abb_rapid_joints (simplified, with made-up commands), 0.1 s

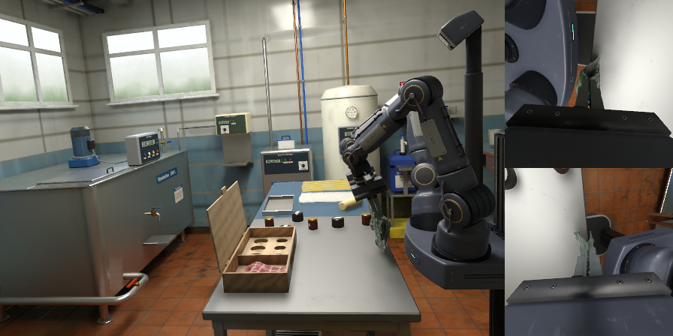R joints 25 6 19 122 -23 73 -81, 267 -282 1029, -32 1 -95, -95 1 32, 2. L joints -57 34 -19 108 7 67 -53, 270 -21 1029, -32 1 -95, 95 -1 -32, 2. Torso joints 561. Base. Camera 468 1398 1433, 16 -98 -15, -99 -15 -8
T_ROB_R: MoveAbsJ [24.7,5.5,19.1,121.7,-23.3,72.5,-80.7], v10, fine, tool0;
T_ROB_R: g_MoveTo 1.7;
T_ROB_L: MoveAbsJ [-56.6,33.7,-18.5,108.3,7.2,67.1,-53.2], v10, fine, tool0;
T_ROB_L: g_MoveTo 1.7;
Set_torso [561.0];
Set_base [0.0,0.0,0.0];

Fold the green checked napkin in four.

T_ROB_R: MoveAbsJ [23.4,16.3,18.3,116.4,-27.2,70.7,-76.4], v500, fine, tool0;
T_ROB_R: g_MoveTo 0.0;
T_ROB_L: MoveAbsJ [-50.1,41.0,-17.9,103.3,8.0,66.1,-58.6], v300, fine, tool0;
T_ROB_L: g_MoveTo 0.0;
Set_base [-0.1,0.0,0.0];
